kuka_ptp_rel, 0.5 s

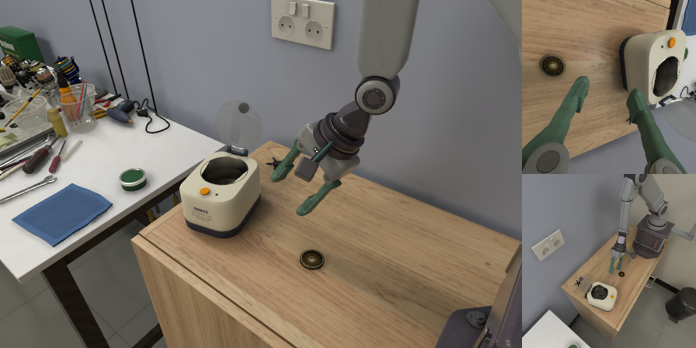R joints 17 44 137 -32 -30 115, 382 -57 114, 46 14 -88, 88 -20 43, 54. Camera 115 339 511, 51 -61 -61, -78 -63 -3

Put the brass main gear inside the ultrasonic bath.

PTP_REL {A1 12.14, A2 9.84, A3 0.40, A4 -21.41, A5 -12.85, A6 17.23}
GRIP(57.5)
